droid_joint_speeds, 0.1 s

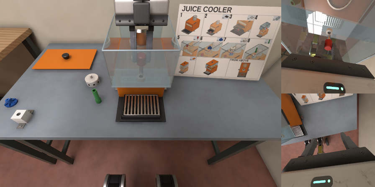R joints 137 70 -101 107 -70 110 40, 369 -341 347, 16 0 -99, -1 -100 0, 80. L joints 117 8 -108 75 -43 94 61, 401 -2 245, -34 0 -94, 0 -100 0, 23. Torso joints 297. Base. Head 0 51. Camera 116 0 444, 63 0 -78, 0 -100 0

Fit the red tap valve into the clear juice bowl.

[0.00, 0.00, 0.00, 0.00, 0.00, 0.00, 0.00, 0.27, -0.07, 0.01, -0.03, 0.00, -0.02, -0.03, -0.02, 0.91, 0.000, 0.000, 0.000, 0.00, 0.00, 0.00]
